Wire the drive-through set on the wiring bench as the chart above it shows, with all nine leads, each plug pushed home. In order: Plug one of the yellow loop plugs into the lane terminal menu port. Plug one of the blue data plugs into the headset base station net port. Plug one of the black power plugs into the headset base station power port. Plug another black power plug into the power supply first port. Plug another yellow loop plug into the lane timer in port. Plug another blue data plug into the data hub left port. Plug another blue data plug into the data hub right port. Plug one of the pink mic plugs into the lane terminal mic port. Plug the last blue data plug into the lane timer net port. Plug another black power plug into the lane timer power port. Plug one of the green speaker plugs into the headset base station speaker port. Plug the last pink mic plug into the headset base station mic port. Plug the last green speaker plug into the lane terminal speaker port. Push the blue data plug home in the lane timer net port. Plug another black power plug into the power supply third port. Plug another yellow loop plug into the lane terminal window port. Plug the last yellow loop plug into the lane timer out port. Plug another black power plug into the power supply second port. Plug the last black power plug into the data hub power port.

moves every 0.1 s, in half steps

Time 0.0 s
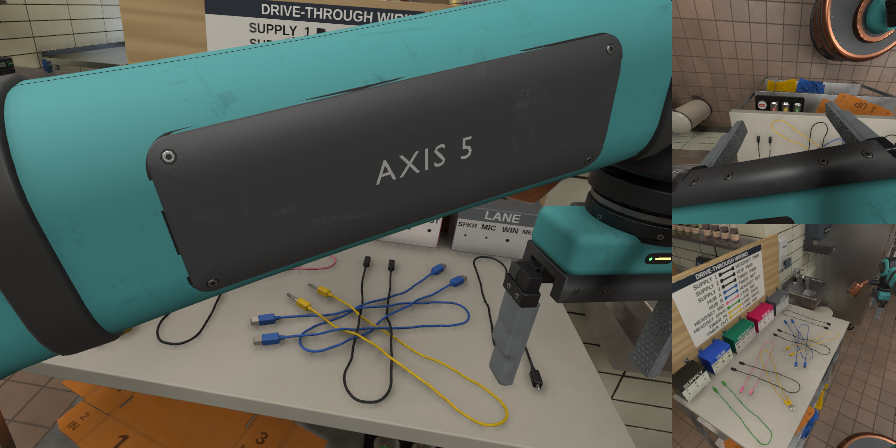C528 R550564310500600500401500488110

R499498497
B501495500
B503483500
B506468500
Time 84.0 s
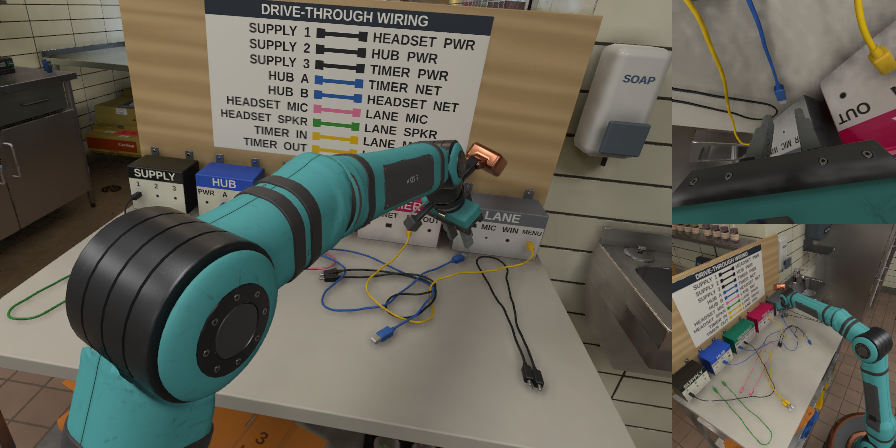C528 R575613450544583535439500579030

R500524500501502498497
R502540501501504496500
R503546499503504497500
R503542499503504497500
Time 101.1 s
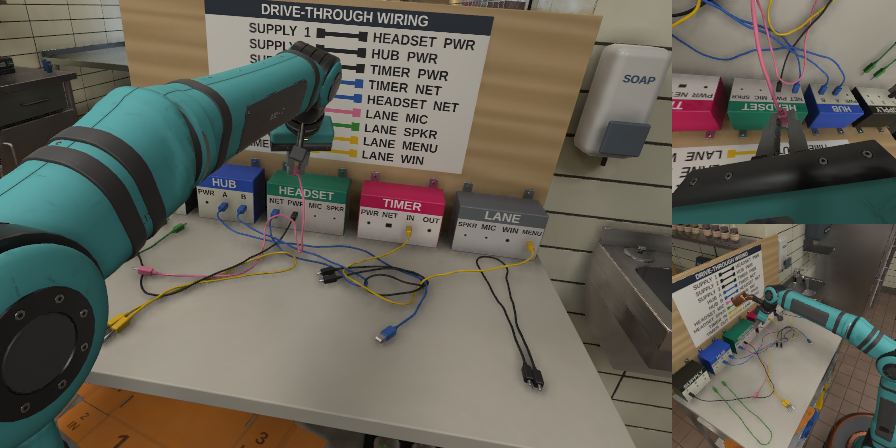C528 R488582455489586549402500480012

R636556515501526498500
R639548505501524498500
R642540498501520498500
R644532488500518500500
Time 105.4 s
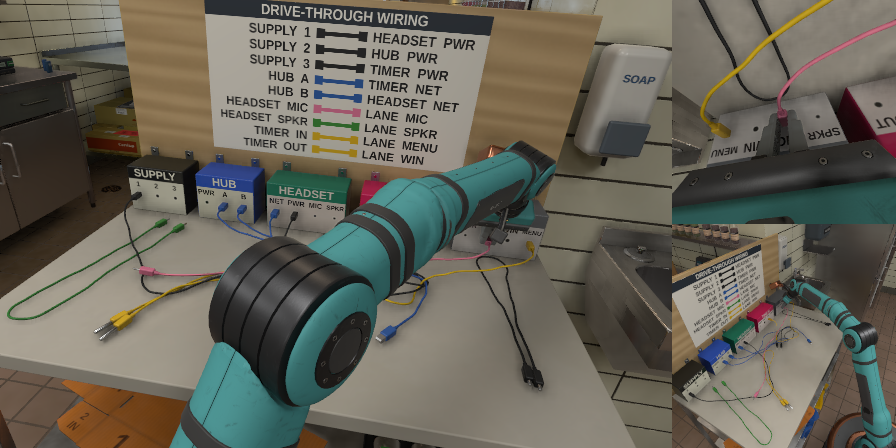C528 R592615456508587548401500516012

R501494520
R498498499500500500500
R498496499503500499500
hold
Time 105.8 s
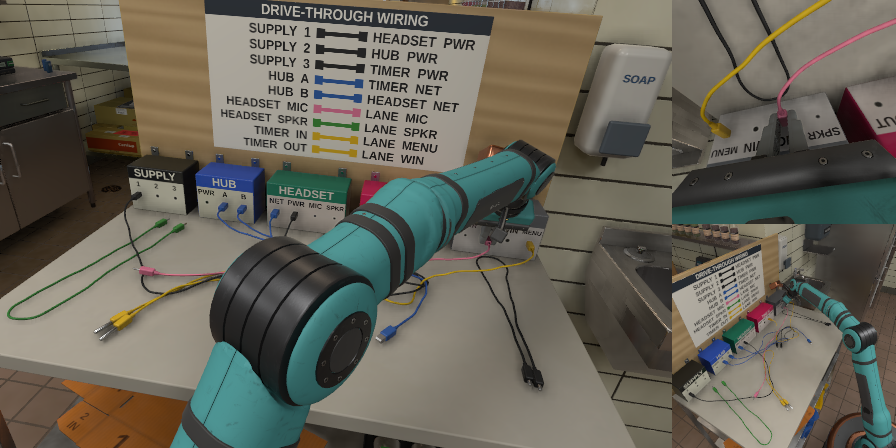C528 R592615456508587548401500517012

hold
hold
hold
R497496501504498500500
R496496499
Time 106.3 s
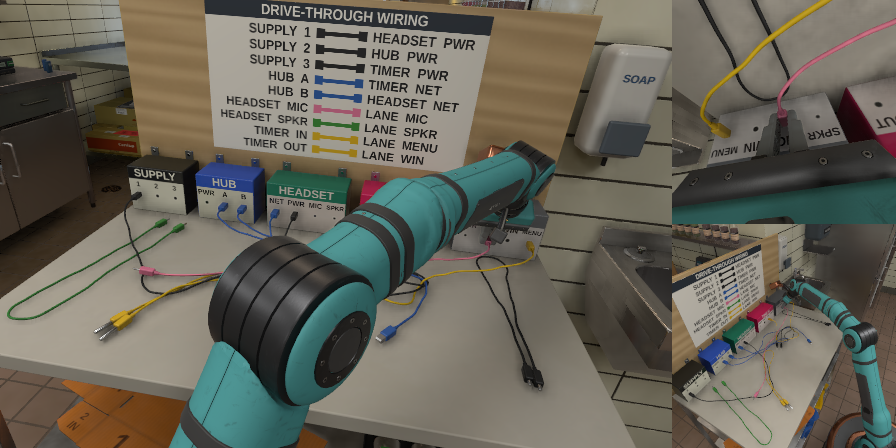C528 R592615456508587549401500516012

R495496496
hold
R495494496
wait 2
R497494497500498500511
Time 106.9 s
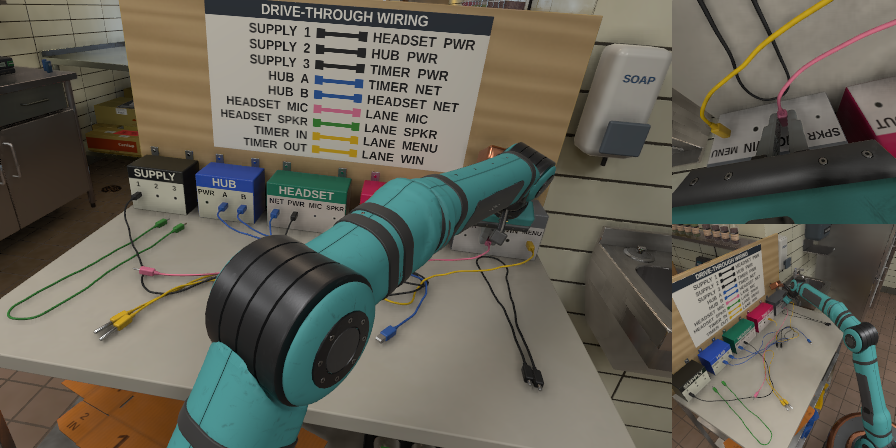C528 R592615456509586550401500516012

R497492497
R497474490
R496456482
R489426466499492502500
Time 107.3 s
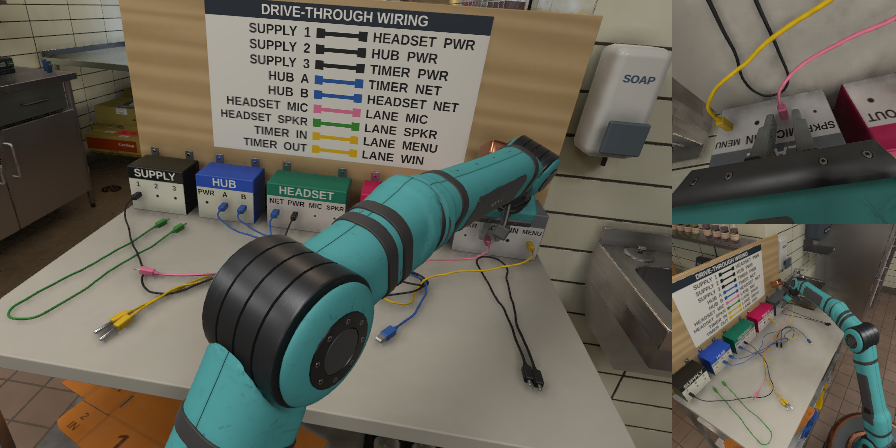C528 R591610454508587549401500515023

R477412453499482502500
R462428441497464501500
R451460437494448500503
R442486438492436499500
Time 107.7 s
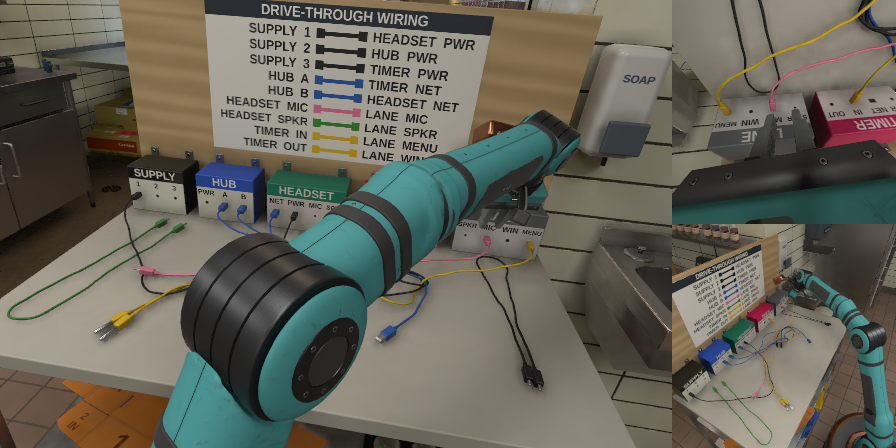C528 R584599444496588548400500491026

R440496439492432499500
R438498438494432500500
R439498436494432500500
R439498436493432497500
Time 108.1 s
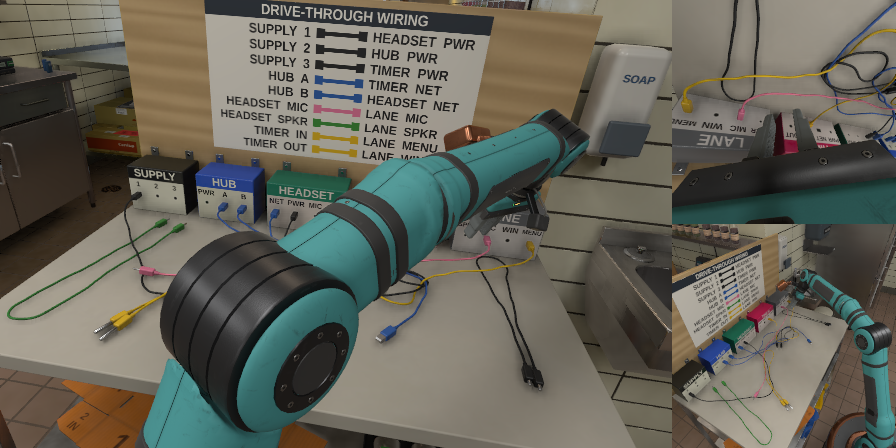C528 R574599433479590539413501451026

R440500437493432497500
R440500439493432495500
R440500437495432496500
R439498436495432496500
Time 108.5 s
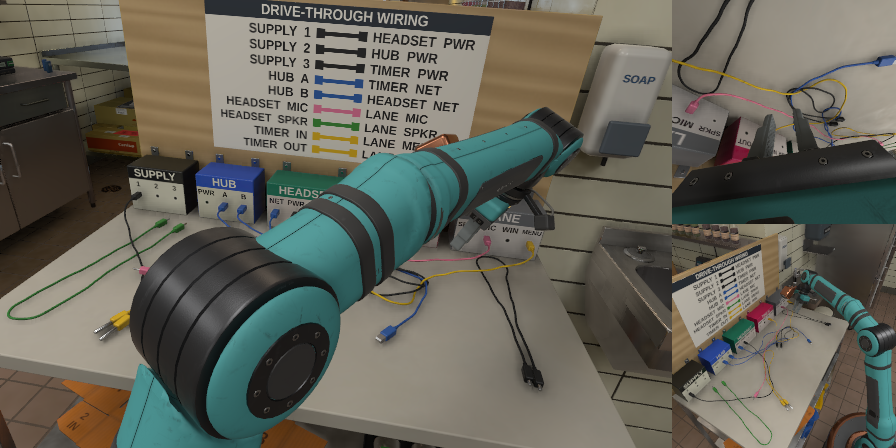C528 R563599422468592524441501419026

R439500436495432496503
R438500438496430494500
R439500436496430494500
R440500437496432492500
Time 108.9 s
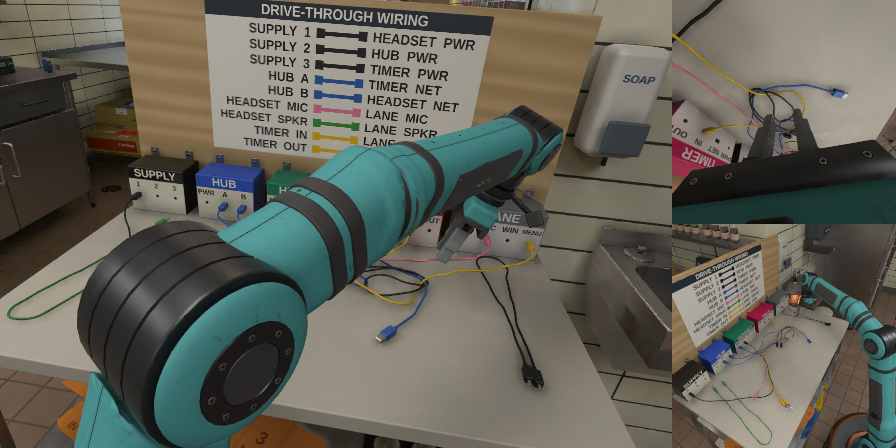C528 R552600411465593508481501402026

R440498437496432492504
R440498437498432493500
R440500437498432493500
R440508437500432494500
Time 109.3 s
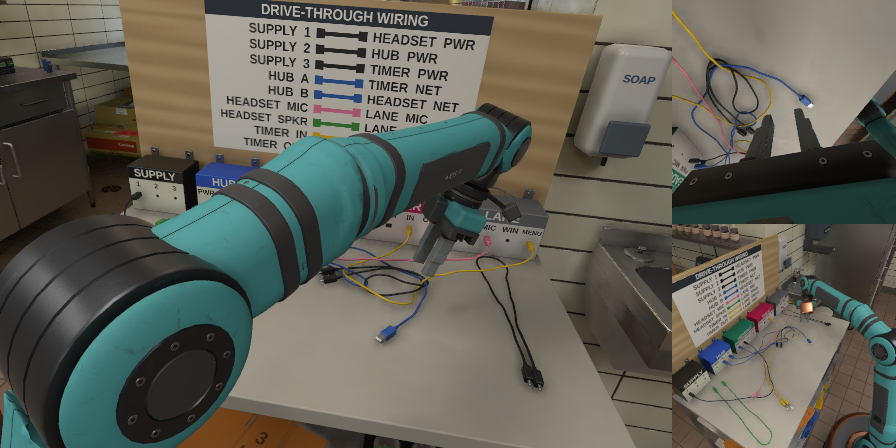C528 R542600400470595494524501403030

R440518439500432496500
R443538442498436499500
R450554447497440503500
R462558460496454505500
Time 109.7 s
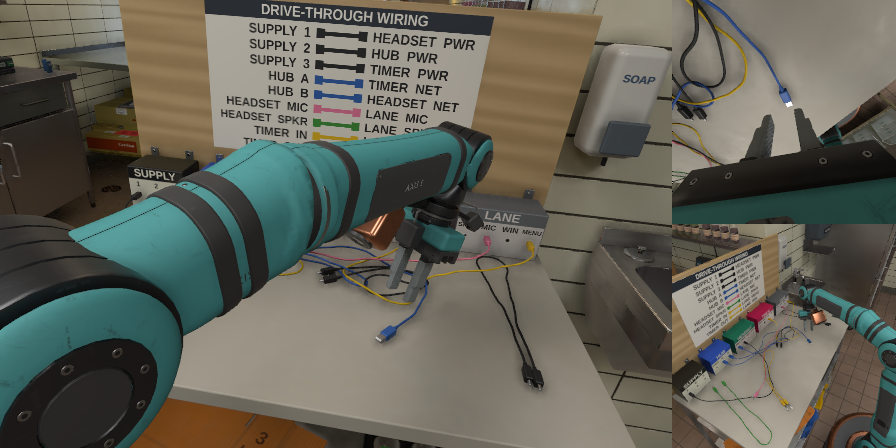C528 R532608390475595482560501420030

R474548473496468505500
R487530484
R495512492497494501500
hold
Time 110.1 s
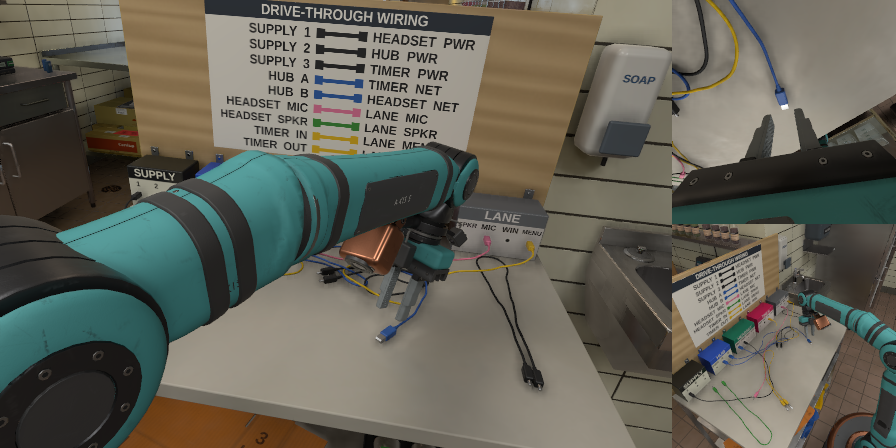C528 R530613387475594477568500427030

hold
hold
R498510499
R498524499497502503497
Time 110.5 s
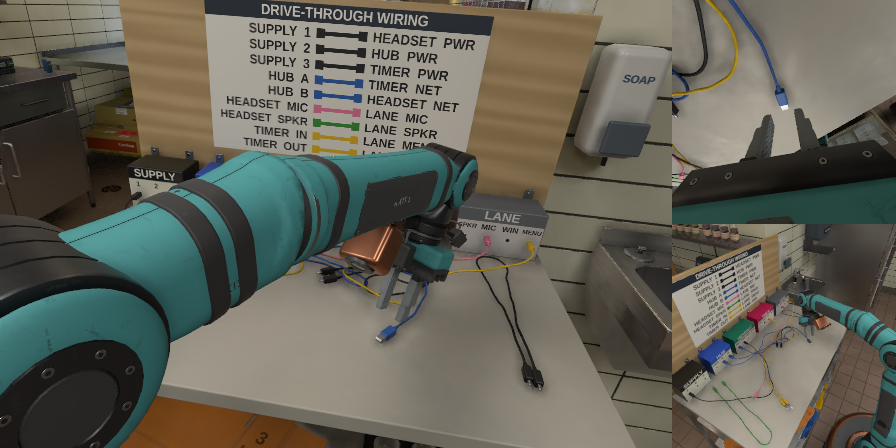C528 R530614387475594477568500427028

R498540499494504504500
R500548500493504506500
R498544499495504507500
R498532499496502505500
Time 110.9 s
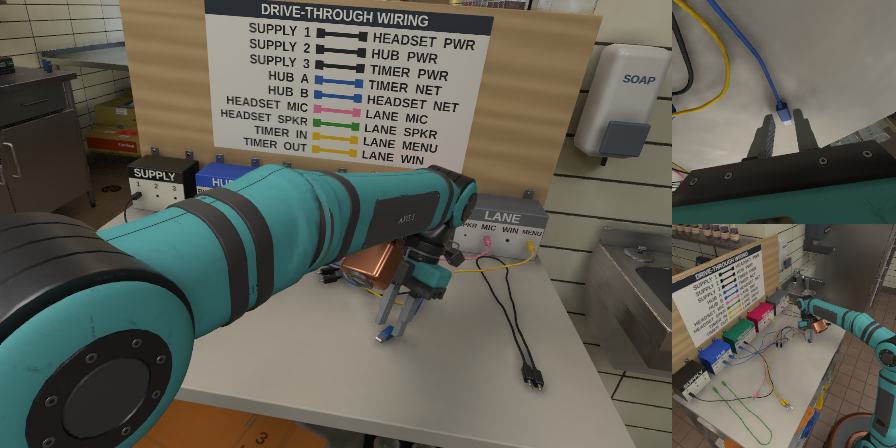C528 R530623388471592474566500425027

R498518499
hold
hold
R499496497500500500473
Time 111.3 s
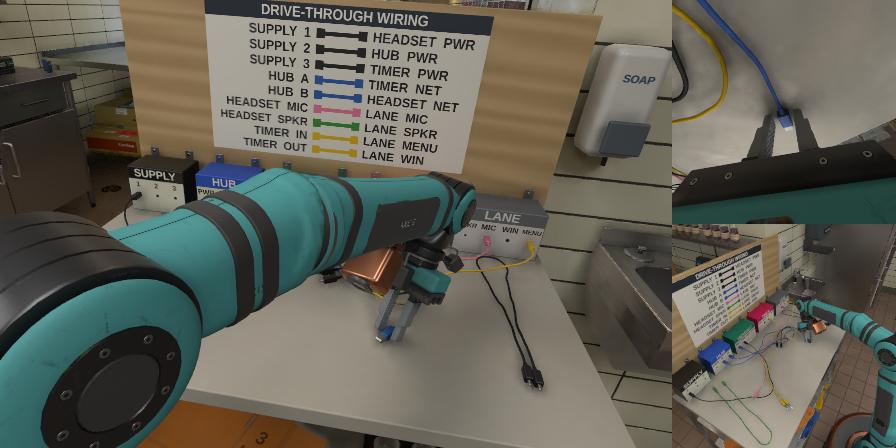C528 R530625388470592474566500425027

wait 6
R499498497
hold
hold
R500478500503504499500
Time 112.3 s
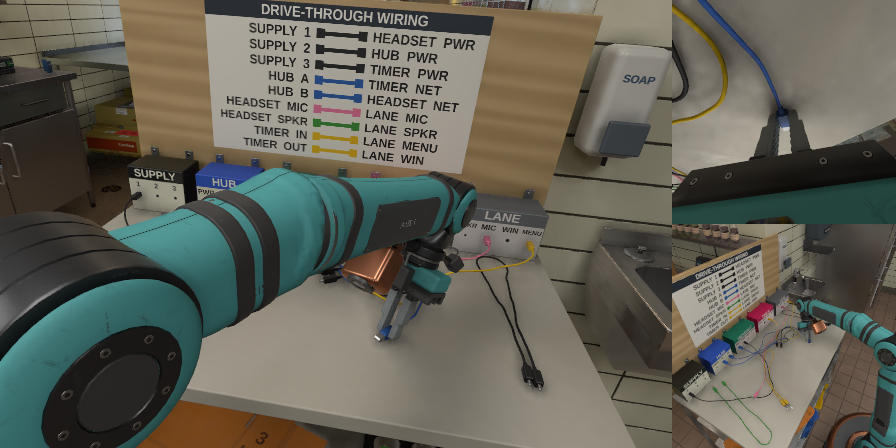C528 R530624388470592474566500425015

R499452504504508495500
R499416508508514490500
R499394515509522486500
R500394528509538488500
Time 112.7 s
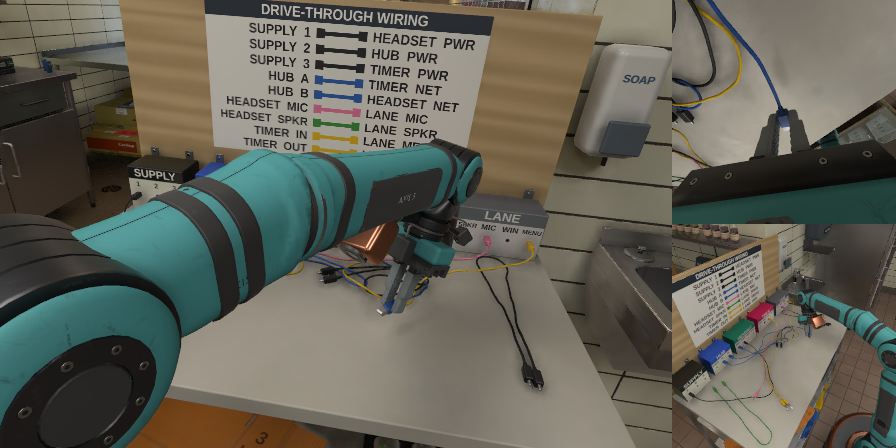C528 R530610390473594481557499418015

R502408541508552490500
R503442555504562495500
R503470561502568501500
R504490563500568504500
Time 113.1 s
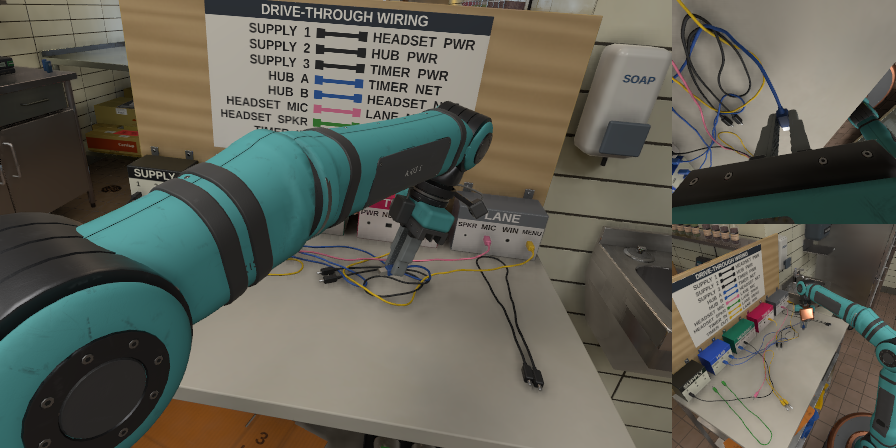C528 R531600400471595493521499402015

R505496562502568505500
R505498562503568503500
R505498562503570503500
R504498563503570503500
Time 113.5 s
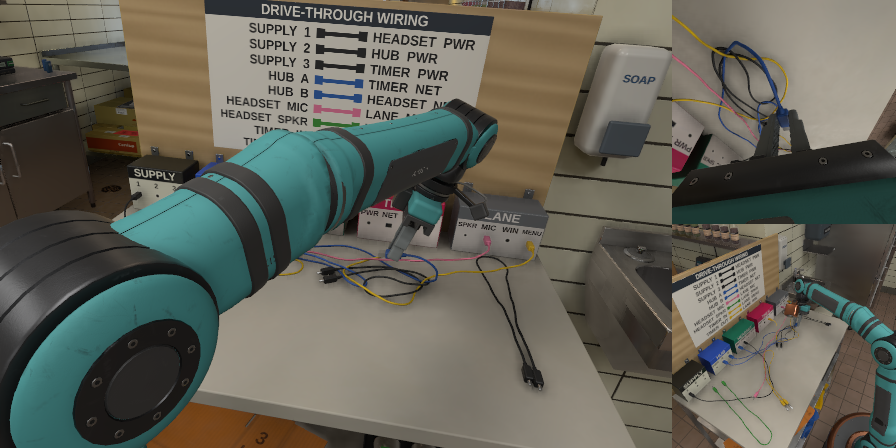C528 R532600412469595507478500402015

R504500563502570505500
R504498563505570504500
R505498562505568504500
R505496562506568502500
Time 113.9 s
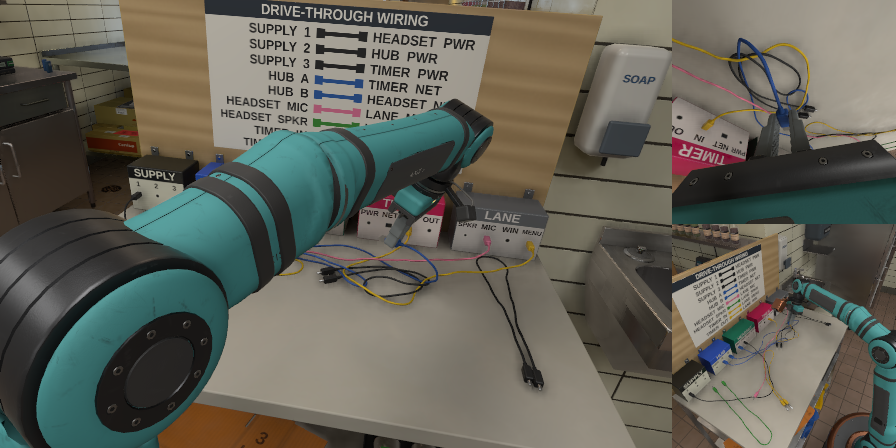C528 R533600423472594521439499421015

R504498563506568502500
R504498563506570502500
R505498562506570500500
R505496562506570500500
